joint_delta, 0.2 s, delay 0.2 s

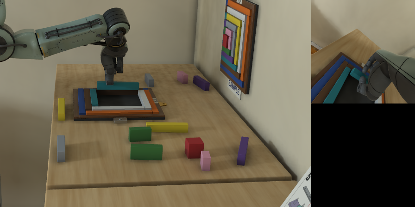R joints -52 -2 107 38 -96 -76, 204 370 44, 1 4 -100, -70 71 2, 6, tips 22 37 129, 24 70 131, 8 54 76, -13 51 67. Torso joints 718. Base. Camera 1295 -821 542, -57 75 -33, 79 61 5

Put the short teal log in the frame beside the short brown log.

R497491495499517495494t501507497i501493497m500500500r500500500 B500500500
